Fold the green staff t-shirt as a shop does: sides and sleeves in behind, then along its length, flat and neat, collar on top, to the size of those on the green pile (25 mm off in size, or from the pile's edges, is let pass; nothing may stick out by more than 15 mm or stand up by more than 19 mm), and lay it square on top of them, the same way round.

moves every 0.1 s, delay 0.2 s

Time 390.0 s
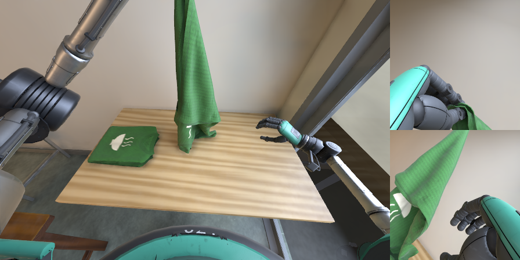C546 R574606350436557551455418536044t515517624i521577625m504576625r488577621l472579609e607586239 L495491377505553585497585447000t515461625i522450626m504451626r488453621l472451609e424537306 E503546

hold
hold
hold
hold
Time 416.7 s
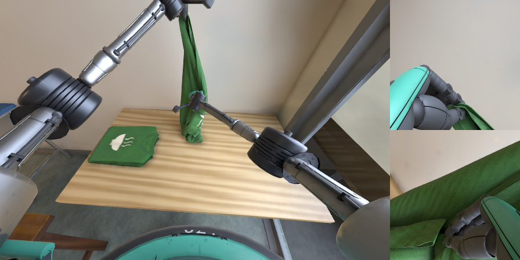C546 R502611407521589540472466590000t517543624i521556627m503550626r487550622l472552610e548565296 L491514417505564577496577436000t515461625i522450626m504450626r488453621l472451609e434538308 E503546

Rt498468501i500522499m501520500r501521499l503524498
Rt499481500i500513499m501514499r501511498l503511499
Rt500495499i500504500m500507499l501506499
Rm500503500l500501500
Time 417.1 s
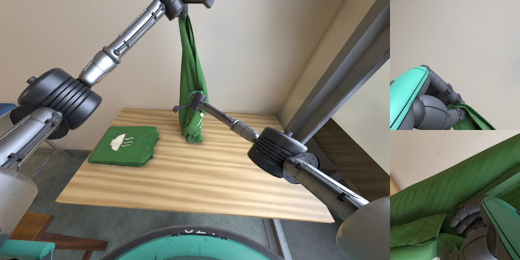C546 R502611407520589540472466590046t515515625i521578625m504575625r487577622l473580609e548565296 L491514417505564577496577436000t515461625i522450626m504450626r488453621l472451609e434538308 E503546

hold
Ri500499500
hold
hold
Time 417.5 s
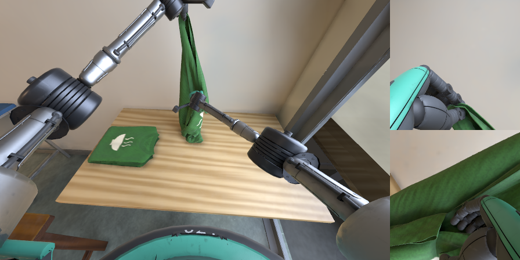C546 R502611407520589540472466590047t515516624i521578625m504578625r488578622l473581609e548565296 L491514417505564577496577436000t515461625i522450626m504450626r488453621l472451609e434538308 E503546

hold
hold
hold
hold
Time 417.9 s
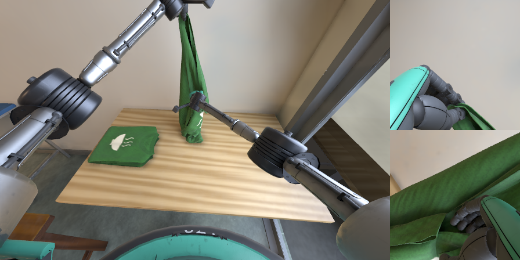C546 R502611407520589540472466590047t515516624i521578625m504578625r488578622l473581609e548565296 L491514417505564577496577436000t515461625i522450626m504450626r488453621l472451609e434538308 E503546

hold
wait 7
R502493494500500501500
R505487488
R509483482500499502500
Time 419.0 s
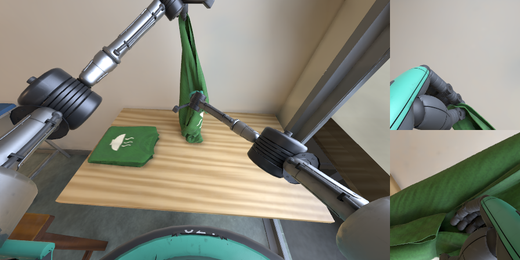C546 R502610406520589540473466590047t515516624i521578625m504578625r488578622l473581609e550566296 L491514417505564576496577436000t515461625i522450626m504450626r488453621l472451609e434538308 E503546

R511481479501498502500
R513481476501498502500
R514483474501498502500
R516488472501497502500
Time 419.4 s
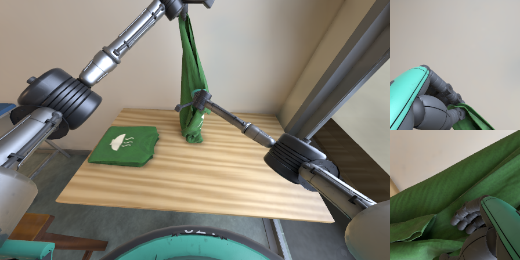C546 R506603398517589542472463589047t515516624i521578625m504578625r488578622l473581609e563571294 L491514417505564577496577436000t515461625i522450626m504450626r488453621l472451609e434538308 E503546

R517493471501497501500e537508486
R520498470501496501500e538507483
R521501469501496501500e538506480
R523501469502495502500
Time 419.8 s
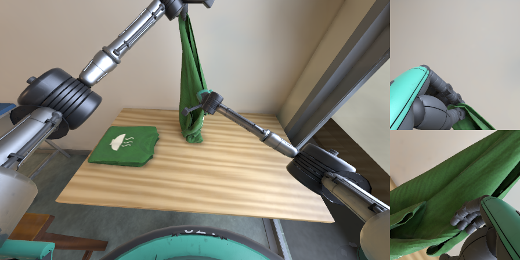C546 R513599387513589545469461587047t515516624i521578625m504578625r488578622l473581609e578574287 L491514417505564576496577436000t515461625i522450626m504450626r488453621l472451609e434538308 E503546

R524502468502494502500
R525503468502494502500
R526503469502493501500
R526504471502493501500
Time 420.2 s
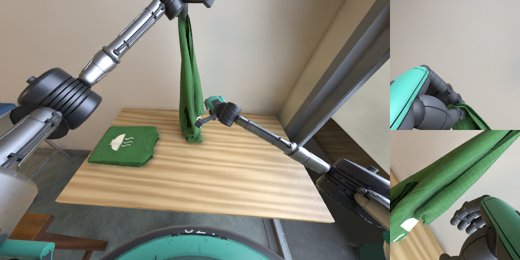C546 R522600374507587548463457583047t515516624i521578625m504578625r488578622l473581609e594576277 L491513417505564577496577436000t515461625i522450626m504450626r488453621l472451609e434538308 E503546

R527505472502493502500
R526507473502493502500
R525507474502492501500
R524507477502493501500
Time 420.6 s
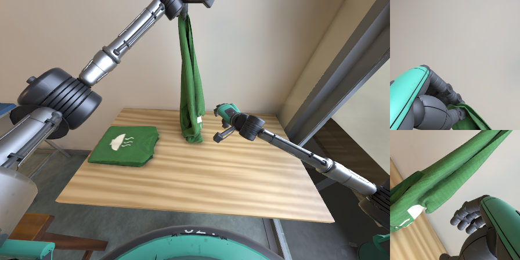C546 R533602362501585552456454577047t515516624i521578625m504578625r488578622l473581609e609573263 L491513417505564577496577436000t515461625i522450626m504450626r488453621l472451609e434538308 E503546

R523507480502493502500
R519507482501494502500
R516506485501495501500
R510504492
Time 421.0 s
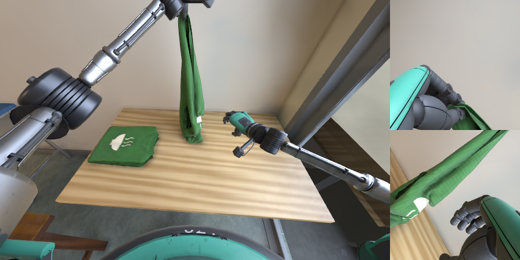C546 R541605354494584554450451571047t515516624i521578625m504578625r488578622l473581609e618566252 L491513417505564577496577436000t515461625i522450626m504450626r488453621l472451609e434538308 E503546

R504502497500499500500
hold
hold
hold
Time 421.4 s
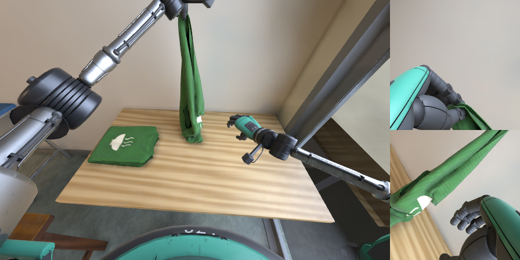C546 R544606352492584554448450569047t515516624i521578625m504578625r488578622l473581609e620564249 L491513417505564577496577436000t515461625i522450626m504450626r488453621l472451609e434538308 E503546

hold
hold
hold
hold
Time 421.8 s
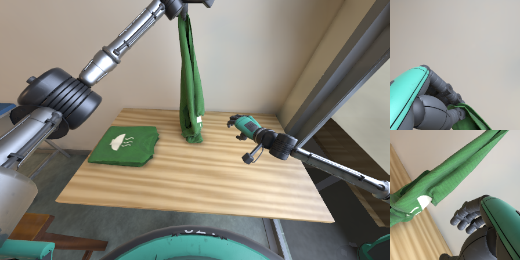C546 R544606352492584554448450569047t515516624i521578625m504578625r488578622l473581609e620564249 L491513417505564577496577436000t515461625i522450626m504450626r488453621l472451609e434538308 E503546

hold
hold
hold
hold
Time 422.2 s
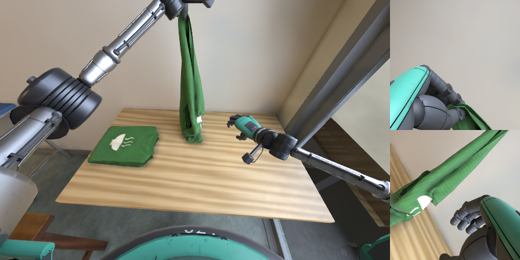C546 R544606352492584554448450569047t515516624i521578625m504578625r488578622l473581609e620564249 L491513417505564577496577436000t515461625i522450626m504450626r488453621l472451609e434538308 E503546

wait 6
L500500493
L500500486
L500501481
L500501479499500500500
L500502476
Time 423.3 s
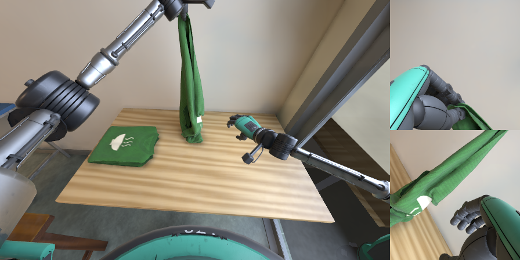C546 R544606352492584554448450569047t515516624i521578625m504578625r488578622l473581609e620564249 L491514413505564577496577436000t515461625i522450626m504450626r488453621l472451609e431540308 E503546

L500503474
L501505472499500500500
L501505471
L501505470498500500500
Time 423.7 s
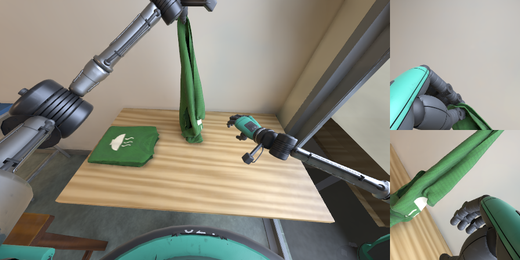C546 R544606352492584554448450569047t515516624i521578625m504578625r488578622l473581609e620564249 L491515402505565576496576435000t515461625i522450626m504450626r488453621l472451609e426544306 E503546

L501505469e487504495
L501506468498500501500
L502507467498500501500
L502509468497500500500
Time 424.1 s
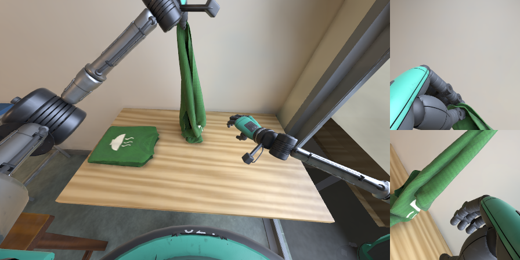C546 R544606352492584554448450569047t515516624i521578625m504578625r488578622l473581609e620564249 L492518390504566575496575434000t515461625i522450626m504450626r488453621l472451609e421546304 E503546

L502509468497500500500
L502510469497500500500m501514492
L502510470497500500500
L502511471497500501500e494503497
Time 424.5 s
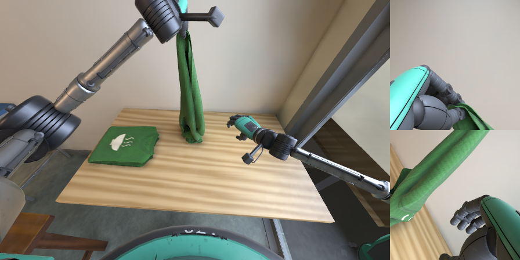C546 R544606352492584554448450569047t515516624i521578625m504578625r488578622l473581609e620565249 L492522376505568573496573432000t515461625i522450626m504450626r488453621l472451609e418550302 E503546

L502511472497500501500e494502497
L502511474497500500500e495504497
L502511476497500500500e498504498
L501511478497500500500
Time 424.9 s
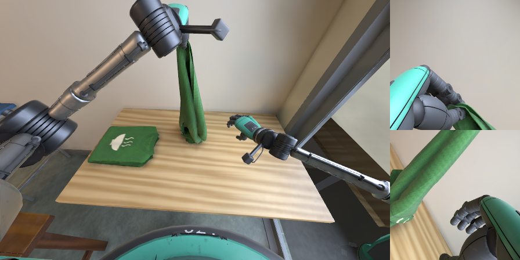C546 R544606352492584554448450569047t515516624i521578625m504578625r488578622l473581609e620564249 L493527365504571570496570429000t515461625i522450626m505450626r488453621l472451609e415552301 E503546

L501510481497500501500
L501508483497500500500
L502507486
L501504491499500500500
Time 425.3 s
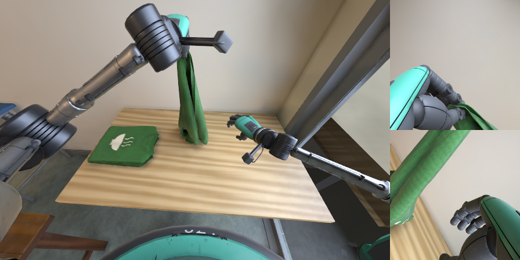C546 R544606352492584554448450569047t515516624i521578625m504578625r488578622l473581609e620564249 L493531357504574568496568427000t515461625i522449626m505450626r488453621l472451609e415553300 E503546

hold
hold
hold
hold
hold
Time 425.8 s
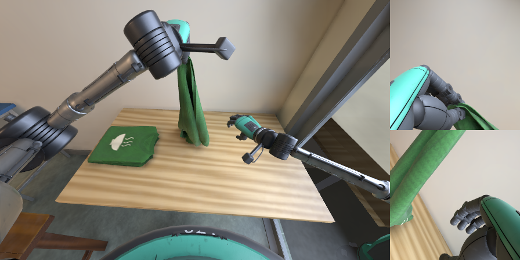C546 R544606352492584554448450569047t515516624i521578625m504578625r488578622l473581609e620564249 L494532354504574567496567426000t515461625i522449626m505450626r488453621l472451609e415554300 E503546

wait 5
R500497499 L501495502500499500500
R501494499501500501500 L501490505502498500500
R502491499 L501486508503497500500
R502491498501500501500 L501484509503496500500
R502489498501500501500 L501482509503495500500
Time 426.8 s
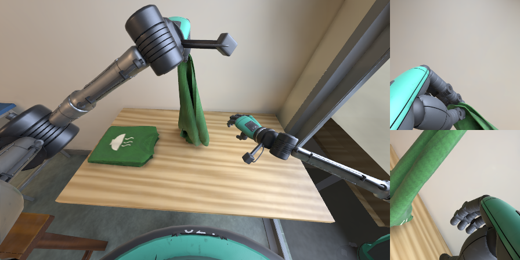C546 R544604352492583555449449569047t515516624i521578625m504578625r488578622l473581609e620563249 L494530356503573568497568427000t515461625i522449626m505450626r488453621l472451609e417552301 E503546

R503489498502501501500 L501480510504495500500
R503487498 L501479511505495500500
R503487497502500501500 L501478512505494500500e512485507
R503485497502500501500 L501477512505493500500e513483507
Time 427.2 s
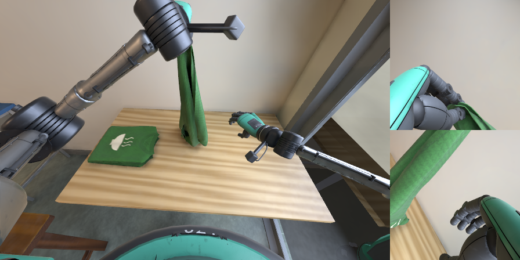C546 R545600351491582556450447568047t515516624i521578625m504578625r488578622l473581609e622561247 L494522360498570572502572430000t515461625i522450626m505450626r488453621l472451609e421548304 E503546

R503486497502500502500 L502476512504493501500e514483507
R504485498502501502500 L502475512504492501500e517483507
R504485497e505489497 L502475512505492501500e516483505
R503485497502501501500e505488496 L501475512505492500500
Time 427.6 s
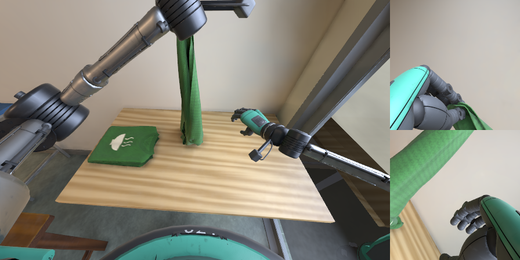C546 R546594350489580559451444567047t515516624i521578625m504578625r488578622l473581609e623558245 L495513366491565575508576435000t515461625i522450626m505450626r488453621l472451609e427541307 E503546

R503484497502500501500 L501476512505491501500
R503485497502500501500 L502476512504491501500
R504485497502500501500 L502476512504491501500
R504485497502501502500 L502477511504490501500
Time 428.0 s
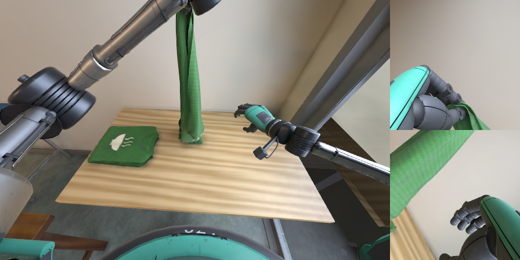C546 R548588349489579561452442566047t515516624i521578625m504578625r488578622l473581609e625554244 L495503371480560577514580442000t515461625i522450626m505451626r488453621l472451609e434535308 E503546

R503485497502501502500 L502478511504490501500
R503486497 L502478510504490501500
R503486497502500501500 L501479509504491501500
R502486498502500501500 L502481508503491502500
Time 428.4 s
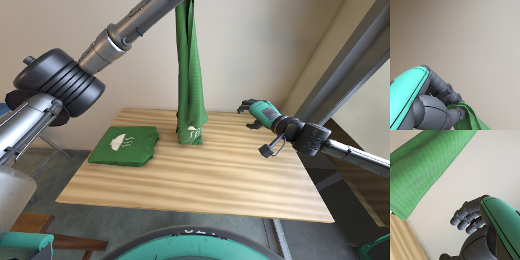C546 R549582348487577563454439565047t515516624i521578625m504578625r488578622l473581609e626550242 L495494376469556577521583448000t515461625i522450626m505451626r488453621l472451609e443527309 E503546

R502488498 L502482508503491502500
R503488498501500501500 L502484507503492501500
R503490498501500501500 L501486507502493501500
R502492498502501501500 L501488506502494501500
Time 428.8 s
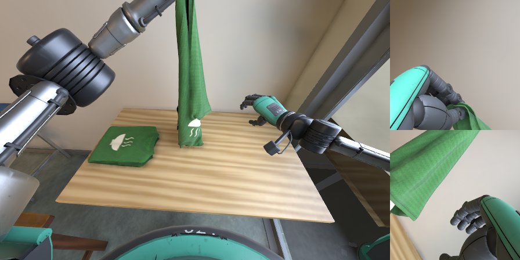C546 R550577347487575564455438564047t515516624i521578625m504578625r488578622l473581609e627547240 L496486380458552574526585454000t515461625i522450626m505451626r488453621l472451609e451521308 E503546

R501492498 L500489504502495501500
L500493502501497500500t506456474
hold
hold
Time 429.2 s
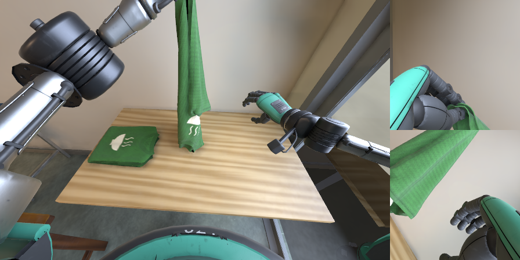C546 R551573346486574566456436563047t515516624i521578625m504578625r488578622l473581609e628545239 L496481382451550571528586458000t515461625i522450626m505451626r488453621l472451609e456518307 E503546

hold
hold
hold
hold
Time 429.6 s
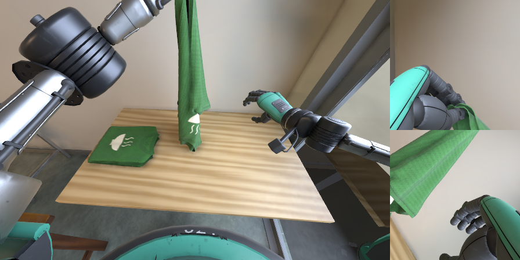C546 R551573346486574566456436563047t515516624i521578625m504578625r488578622l473581609e628545239 L496481382451550571529586459000t515461625i522449626m505451626r488453621l472451609e456518307 E503546

hold
hold
hold
hold
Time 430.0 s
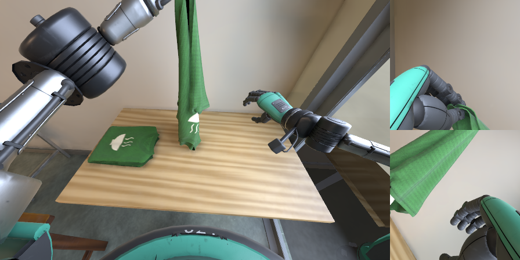C546 R551573346486574566456436563047t515516624i521578625m504578625r488578622l473581609e628545239 L496481382451550571529586459000t515461625i522450626m505450626r488453621l472451609e456518307 E503546

hold
hold
hold
hold
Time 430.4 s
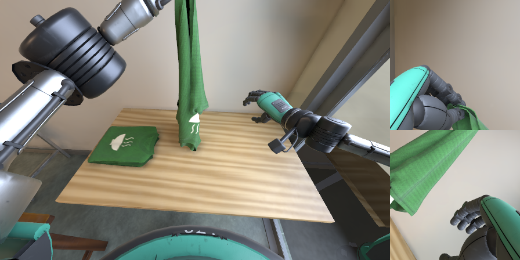C546 R551573346486574566456436563047t515516624i521578625m504578625r488578622l473581609e628545239 L496481382451550571529586459000t514460625i522450626m505450626r488453621l472451609e456518307 E503546

hold
hold
hold
hold
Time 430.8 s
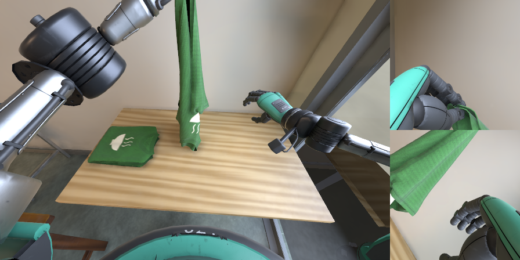C546 R551573346486574566456436563047t515516624i521578625m504578625r488578622l473581609e628545239 L496481382451550571529586459000t514460625i522450626m505450626r488453621l472451609e456518307 E503546

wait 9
R498499500498500501500t500502500i500498500m500499500r500498500l500498500
R496500499497501502500t500505500
R495500499496502503500t500502500i500499500m500499500l500499500
R494500499496502504500
R493499499495502504500t500499500
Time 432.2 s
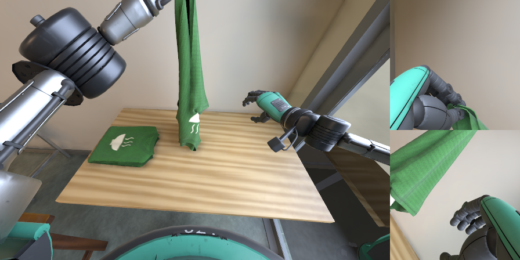C546 R550574346485576563459437566042t515519624i521576625m504577625r488577622l473579609e628546240 L496481382451550571529586459000t514460625i522450626m505450626r488453621l472451609e456518307 E503546

R493499499495502504500
R493499499494503505500
R492500499494503505500
R492500499494503506500
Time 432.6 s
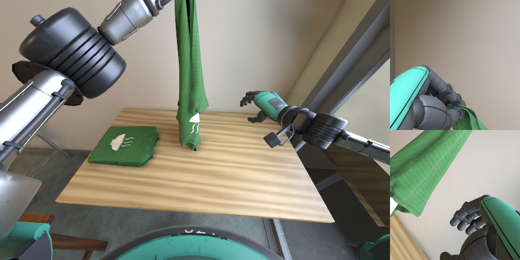C546 R547574346483579558465440572043t515518624i521576625m504577625r488577622l473579609e627548242 L496481382451550571529586459000t514460625i522450626m505450626r488453621l472451609e456518307 E503546

R492500499494503506500
R492500499493504507500
R491500499493504507500
R491501500493504508500
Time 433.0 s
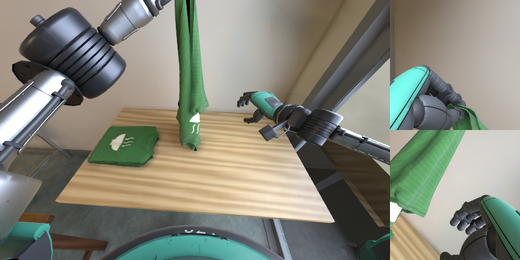C546 R543574345478583552473444578043t515518624i521576625m504577625r488577622l473579609e625551245 L496481382451550571529586459000t514460625i522450626m505450626r488453621l472451609e456518307 E503546

R491501500494504508500
R491501500494505509500
R490501500494505509500
R490501500494505510500
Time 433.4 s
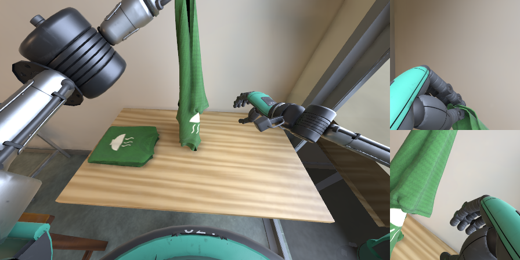C546 R540574345471584545485449585043t515518624i521576625m504577625r488577622l473579609e624555248 L496481382451550571529586459000t514460625i522450626m505450626r488453621l472451609e456518307 E503546

R490501501494505510500
R491501501494506511500
R491501500495506511500
R491502500495507512500
